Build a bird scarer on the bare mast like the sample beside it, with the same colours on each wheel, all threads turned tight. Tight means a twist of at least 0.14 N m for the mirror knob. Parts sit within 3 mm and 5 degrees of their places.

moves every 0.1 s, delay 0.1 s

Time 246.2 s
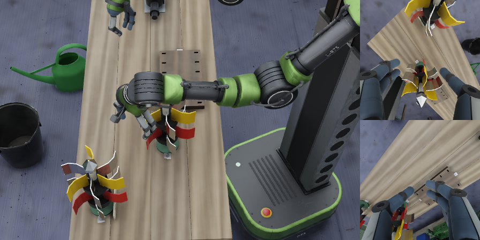C555 R449819569506600496558500581024t500479645i512520647m488520647e542778578 L466804457500600500423500563080t500550646i512452646m488452646e563765463

hold
hold
hold
hold
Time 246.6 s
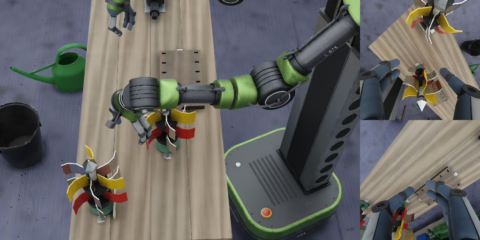C555 R449819569506600496558500581024t500479645i512520647m488520647e542778578 L463804454500600500423500563080t500550646i512452646m488452646e561763461

hold
hold
hold
hold
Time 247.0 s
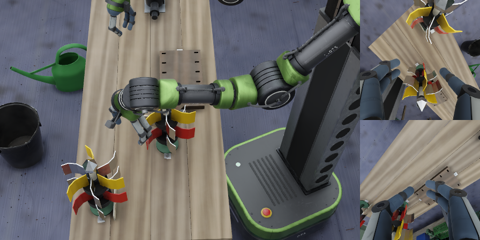C555 R449819569506600496558500581024t500479645i512520647m488520647e542778578 L463804453500600500423500563080t500550646i512452646m488452646e561763461

hold
hold
hold
hold
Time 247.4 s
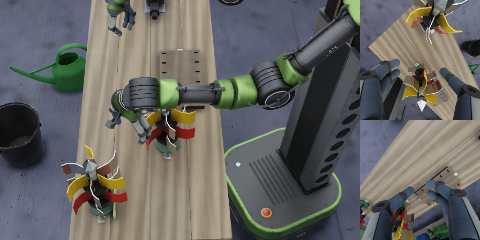C555 R449819569506600496558500581024t500479645i512520647m488520647e542778578 L463804453500600500423500563080t500550646i512452646m488452646e561763461

done
